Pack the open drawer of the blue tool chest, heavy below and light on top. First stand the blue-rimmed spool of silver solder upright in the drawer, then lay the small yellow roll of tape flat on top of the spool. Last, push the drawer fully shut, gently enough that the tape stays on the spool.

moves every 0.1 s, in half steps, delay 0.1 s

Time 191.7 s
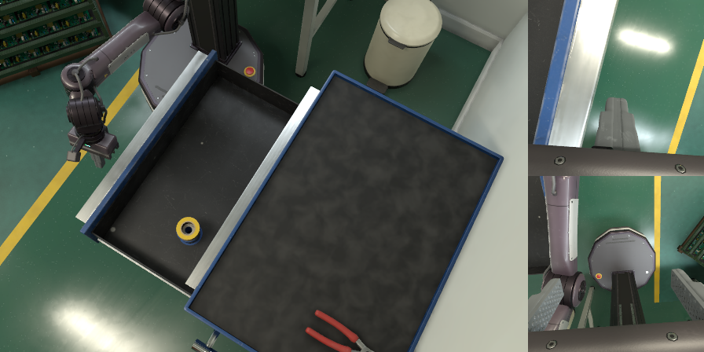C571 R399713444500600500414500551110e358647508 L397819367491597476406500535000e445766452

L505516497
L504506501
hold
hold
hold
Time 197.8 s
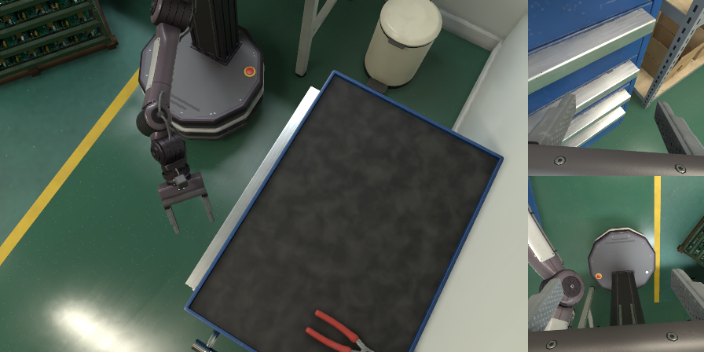C571 R398713444500600500414500551110e358647508 L462819325526561426406500467080e449769453

L482488514e498502506
L475484516
L485490511
hold
hold
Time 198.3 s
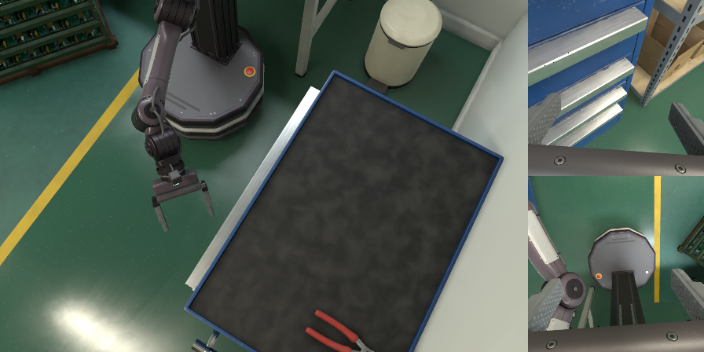C571 R399713444500600500414500551110e358647508 L458818327526562426406500467110e449770455

hold
hold
hold
hold
hold
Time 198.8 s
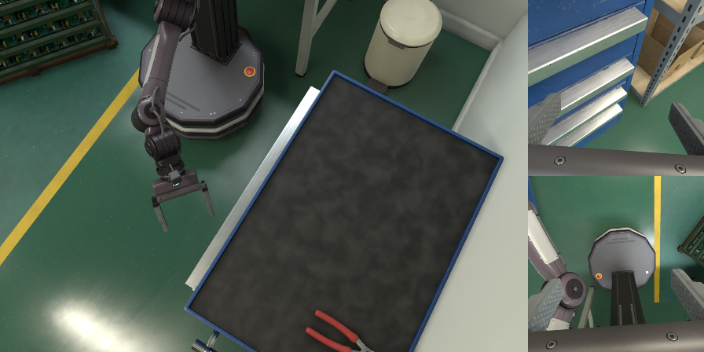C571 R399713444500600500414500551110e358647508 L459818327526562426406500467110e449770455

hold
hold
hold
hold
hold
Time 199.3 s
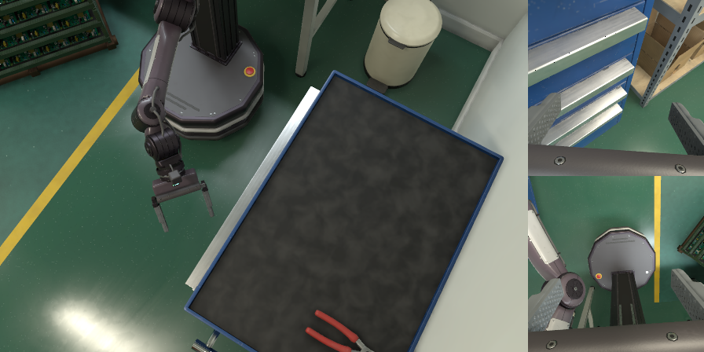C571 R399713444500600500414500551110e358647508 L459818327526562426406500467110e449770455

done
